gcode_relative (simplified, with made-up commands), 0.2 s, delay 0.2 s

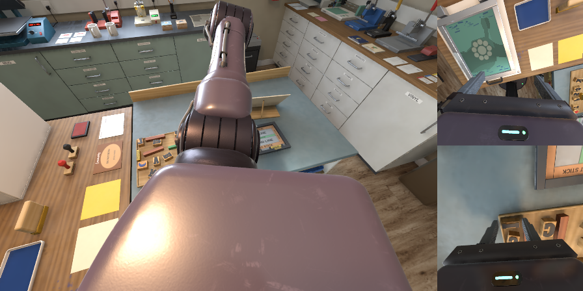R 127 -717 894, 0 0 -100, -33 95 0, 52. L 507 70 1172, 0 0 -100, 0 -100 0, 110. Base. Head -85 53. Camera 61 -77 1559, 5 -59 -80, -100 -9 0

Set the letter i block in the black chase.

T1 G91 G1 X0.0 Y-0.1 Z-0.4 A0.0 B0.0 C0.0 S35.2
